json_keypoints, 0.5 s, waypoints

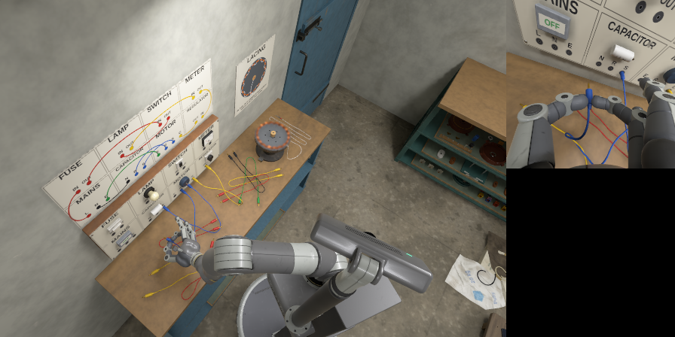R 445 482 965, 79 41 -45, 56 -77 29, 5, tips 0 -17 159, 30 94 177, 0 11 161, -30 94 176. Base. Camera -116 444 2381, 46 -26 -85, -39 -92 7
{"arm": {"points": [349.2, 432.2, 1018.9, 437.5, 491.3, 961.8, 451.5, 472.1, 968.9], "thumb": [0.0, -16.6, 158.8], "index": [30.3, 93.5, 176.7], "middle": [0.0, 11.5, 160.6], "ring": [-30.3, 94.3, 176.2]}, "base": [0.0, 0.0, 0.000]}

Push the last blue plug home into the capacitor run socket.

{"arm": {"points": [425.6, 423.5, 996.0, 522.5, 470.1, 941.8, 532.1, 453.9, 948.7], "thumb": [0.0, -5.1, 150.2], "index": [30.3, 93.4, 176.9], "middle": [0.0, -5.0, 150.7], "ring": [-30.3, 93.8, 177.0]}, "base": [0.1, 0.0, 0.000]}
